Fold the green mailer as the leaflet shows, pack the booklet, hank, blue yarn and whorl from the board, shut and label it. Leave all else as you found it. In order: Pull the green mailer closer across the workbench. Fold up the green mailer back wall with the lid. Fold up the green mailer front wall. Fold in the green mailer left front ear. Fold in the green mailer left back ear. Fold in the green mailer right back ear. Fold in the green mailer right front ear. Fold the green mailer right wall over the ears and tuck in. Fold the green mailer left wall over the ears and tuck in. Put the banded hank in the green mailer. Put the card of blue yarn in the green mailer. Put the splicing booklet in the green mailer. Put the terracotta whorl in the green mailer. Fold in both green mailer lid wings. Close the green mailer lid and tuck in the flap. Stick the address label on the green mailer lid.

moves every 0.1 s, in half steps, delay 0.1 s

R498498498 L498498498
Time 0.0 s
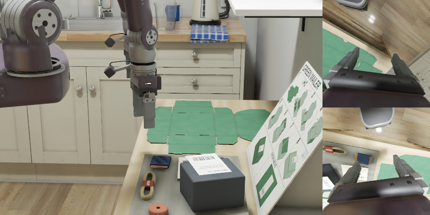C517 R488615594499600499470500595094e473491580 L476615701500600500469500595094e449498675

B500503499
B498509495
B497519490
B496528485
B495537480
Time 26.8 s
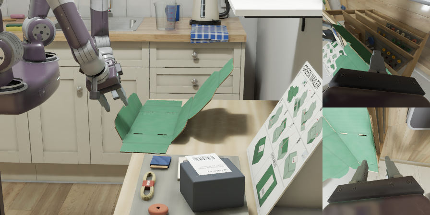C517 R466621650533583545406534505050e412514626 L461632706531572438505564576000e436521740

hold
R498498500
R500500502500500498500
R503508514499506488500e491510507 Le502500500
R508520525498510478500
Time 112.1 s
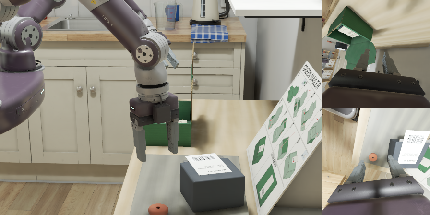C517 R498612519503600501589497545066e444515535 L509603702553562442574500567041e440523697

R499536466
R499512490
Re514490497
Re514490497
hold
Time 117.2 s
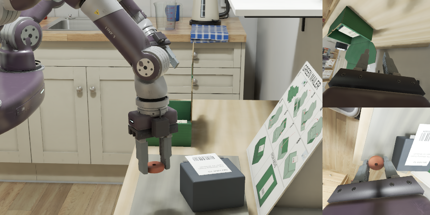C517 R496615522502600500589499545042e445515536 L509603702553562442574500567041e440523697

R505490603502500498500
R505492603502500496500
R502492605502500496500
R502492605502500496500
R505492603502500496500
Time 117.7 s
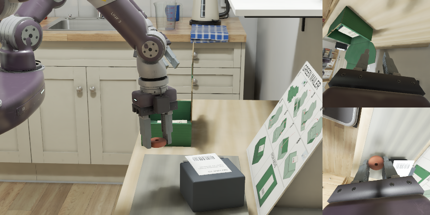C517 R497613550504600499589497545042e443510551 L509603702553562442574500567041e441523697

R503492603502498496500
R502492605502498496500
R502492605502500496500
R503492603502500496500
R505492603500500496500
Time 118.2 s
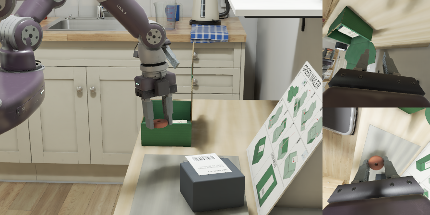C517 R498611579508600499589494545042e442510565 L509603702553562442574500567041e440523697

R504494605500500496500
R502496605502500496500
R500498604502500496500
R499500602502498496500
R498504604502498496500
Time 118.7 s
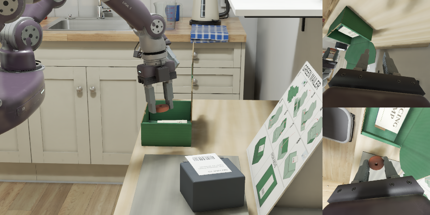C517 R499610607511599499589491545042e442514580 L509603702553562442574500567041e440523697

R500504604503500494500
R501518595
R505544581
R509570559
R513588531502500496500
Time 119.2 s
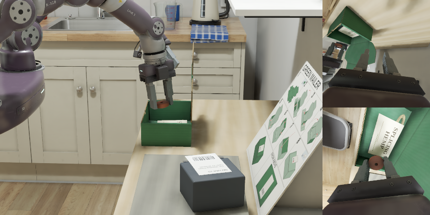C517 R501619634513599499589489545042e445530597 L509603702553562442574500567041e440523697

R511582511
R506552505
R502528502
R500522500
R500518500500500500512
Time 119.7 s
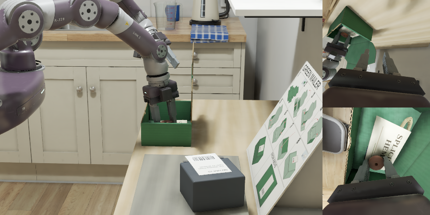C517 R503633636514599500588488545042e447540600 L509603702553562442574500567041e440523697

hold
hold
hold
R494482497
R491452493
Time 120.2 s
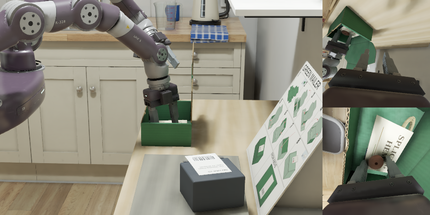C517 R503633636514599499589488545054e448541600 L509603702553562442574500567041e440523697

R489430491
R487426491
R487426493
R487426493
R489444493
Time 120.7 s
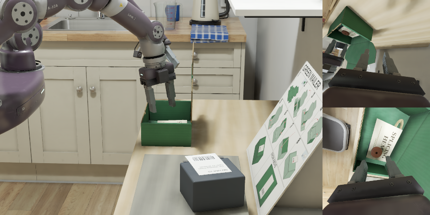C517 R500614634514599500588487545054e443526596 L509603702553561442574500567041e440523697

R494472495
hold
hold
hold
R490492479506498497496
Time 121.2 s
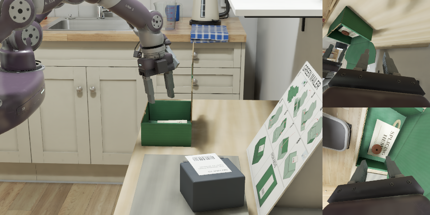C517 R499611634514599499589488545054e442525596 L509603702553562442574500567041e441523697

R484486458515498491500
R482482450519498490500
R480482450517496490500
R481482448512482479500
R481482446507466465500
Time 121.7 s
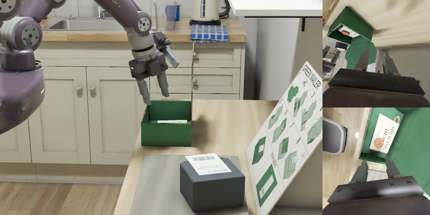C517 R495607621526595516582470548050e434510583 L509603702553561441574500567041e441523697

R479480446502460456500
R481480446498464456500
R485484463497474468500
R492492477496486480500
R496496482495490486500
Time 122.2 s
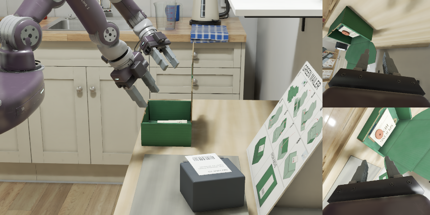C517 R491604610550582527551447568050e424503573 L509603702553561442574500567041e441523697

R494494481495492486500
R492494481495492486500
R491494485497490488500
R494494481497490486500
R491490465491484469500
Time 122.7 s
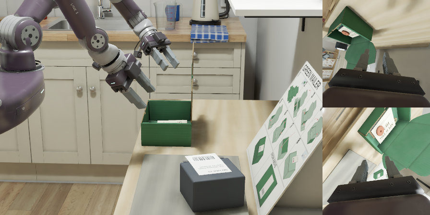C517 R490603606558576529536443574050e420503571 L509603702553562442574500567041e441523697

R488484453484476454500 L500496496502502500505
R507474470486470451500 L513476487510518497500
R532468503492466453500 L530456479519538494500
R545466518496464453500e508540483 L541450474523548494500e519504492
R544466520498462454500e518540482 L543450472525548494500
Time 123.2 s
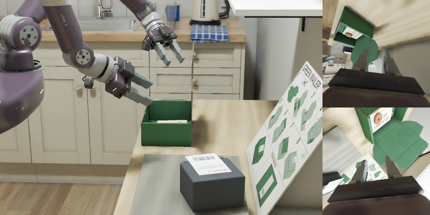C517 R495596602576548544487445583050e420508566 L515595698540567438588491547046e445524694

R537464517496460455500 L539454465525548494500
R531464517496460455500 L536462461523550492500
R527468515498460456500 L529482450523550492500
R523470512498460456500 L521500442523546494500
R519472508496460455500 L513514449514528495500
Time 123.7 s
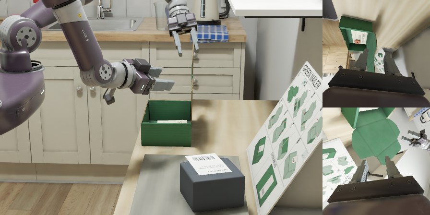C517 R504587607568519571438464570050e431517561 L524589687516580442598480499046e457530685

R516472505496460455500 L505524466
R510474505496458457500 L502528476
R506480501496456459500 L502528478500500500460
R502486496496454461500 L491518485500500500460
R499488492495454463500 L478506494500500500460
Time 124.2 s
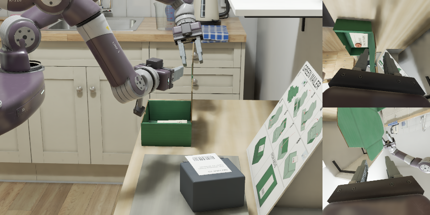C517 R508581609537501593407499537050e443528554 L525596680514581443598479494012e458529682

R495490486495452465500 L472500501500500500488
R493494485495454469500 L472500501
R510500517496470482500 L484498501
R527502551 L492498499
R520500546
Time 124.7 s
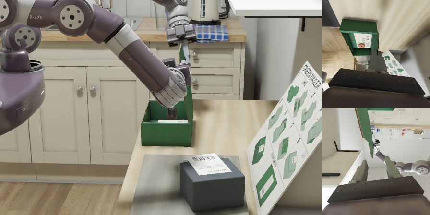C517 R510580610505500600402521505050e453537552 L520597680514581443598480494002e455525682

hold
hold
hold
R500498498
hold
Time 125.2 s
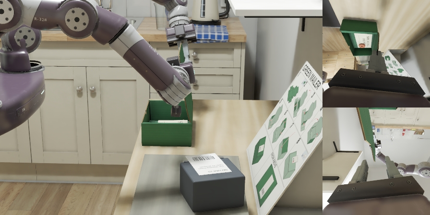C517 R512581614506500600402521506050e454539555 L520597680513581443598480494002e455525682

hold
hold
hold
R500498518
R503498536
R504498545
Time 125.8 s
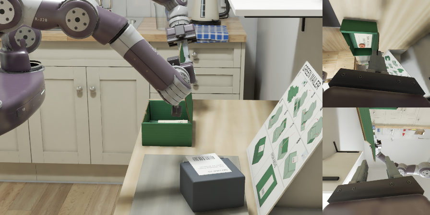C517 R512581616506500600402521506050e454539556 L520597680513581443598480494002e455525682

R504498541
R500498522 L496496500
hold
hold
R498498498500500500460
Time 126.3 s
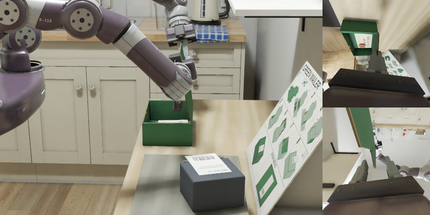C517 R513581624506500600402521506050e455540560 L520597681514581444598480494002e455525682

R498498500500500500460 L498498498
R498498500500500498462
hold
hold
hold
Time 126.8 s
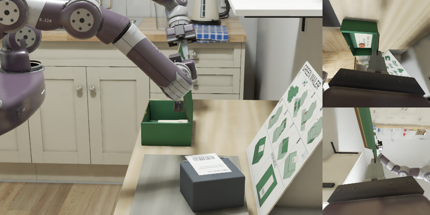C517 R513581625507500600402521506002e455540561 L520597681513581443598480494002e455525682

hold
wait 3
R494496497
hold
hold
hold
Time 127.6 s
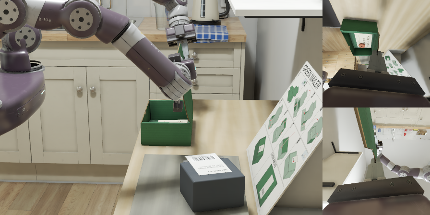C517 R513580625507500600403521507002e454539561 L520596680513581443598480494002e455525682

R486502497497498468500
R474506498496498435500
R472510499495498425500
R474512500495496423500
R478516498495496421500
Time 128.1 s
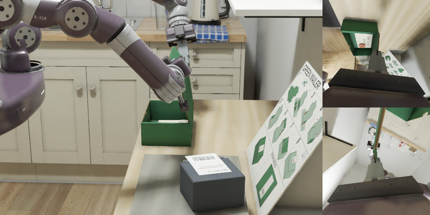C517 R508583625508500600427568506002e452540561 L520597680513581443598479494002e455525682

R480518498495496421500e490524499 Le502502502
R482520498495496423500
R484522499495496423500
R488524497495496423500
R492526497495496423500
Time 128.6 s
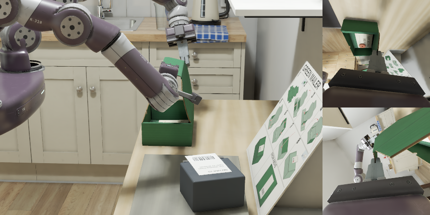C517 R505589625508500600492600501002e449545561 L520597680513581443598479493002e455525682

R496526498493496421500
R500526496493498423500
R504524496495498425500
R506522497494498429500
R506518497494498439500
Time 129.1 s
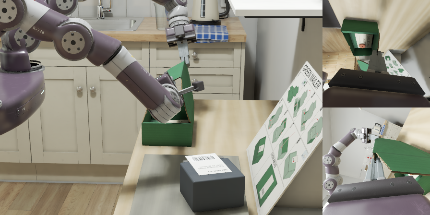C517 R507595625507499600555584497002e449552561 L520597680514581443598479494002e455525682

R506514497494498451500
R504510496497498462500
R504508496499498472500
R500506496497498484500
R496502498500500500500
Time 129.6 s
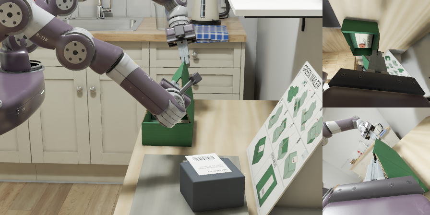C517 R509598625506500600583556495002e450558560 L520597680514581443598479494002e455525682

R488494497501498532500
R480486498504498563500
R480482498505498575500
R482478498505496579500
R486476497505496579500
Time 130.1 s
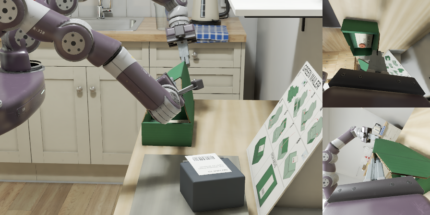C517 R506595625507499600549587497002e449553561 L520597680514581443598479494002e455525682

R488476497505496577500
R492476495504496571500
R494478495503496558528
R494488495503496534500
hold
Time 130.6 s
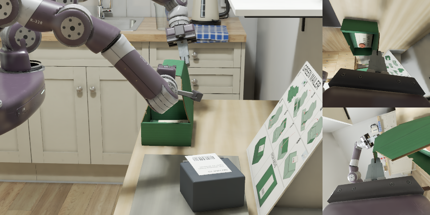C517 R505589625507500600487599501030e449544561 L520596680513581443598480494002e455525682

R498496498
R499496492499498506500
R496494459501498530500
R492492429501502552516
R496490437491512553500
